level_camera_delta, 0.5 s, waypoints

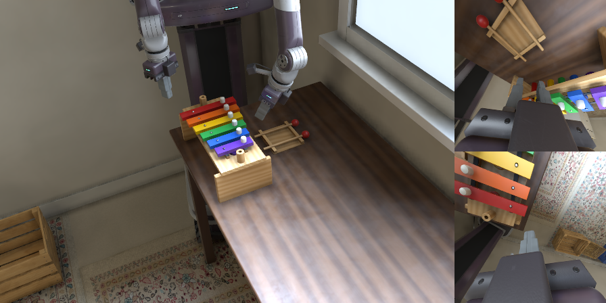R -265 808 1228, 1 100 -1, -61 0 -79, 0. L 21 879 1193, -38 90 21, -47 1 -88, 30. Base. Camera 1743, -7 65 76, 100 10 0

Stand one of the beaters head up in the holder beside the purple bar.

R500500500 L537544499505436523500 B500500500
